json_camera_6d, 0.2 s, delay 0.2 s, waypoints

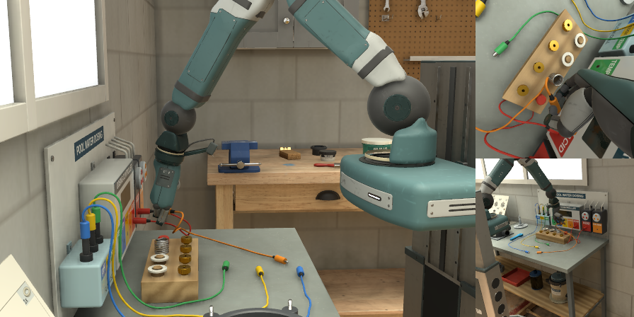R -166 126 1307, -14 61 78, -23 74 -63, 3, tips 18 34 106, 18 59 107, 6 45 63. Base. Camera 463, 0 -99 -17
{"arm": {"position": [-0.166, 0.126, 1.307], "rotation": [0.963, 0.266, -0.037, -0.230, 0.744, -0.627], "gripper": 0.003, "thumb": [0.018, 0.034, 0.106], "index": [0.018, 0.059, 0.107], "middle": [0.006, 0.045, 0.063]}, "base": [0.000, 0.000, 0.000]}

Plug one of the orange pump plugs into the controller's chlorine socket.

{"arm": {"position": [-0.185, 0.135, 1.310], "rotation": [0.943, 0.252, 0.219, -0.074, 0.799, -0.597], "gripper": 0.000, "thumb": [0.017, 0.037, 0.105], "index": [0.019, 0.054, 0.104], "middle": [0.006, 0.045, 0.063]}, "base": [0.000, 0.000, -0.001]}
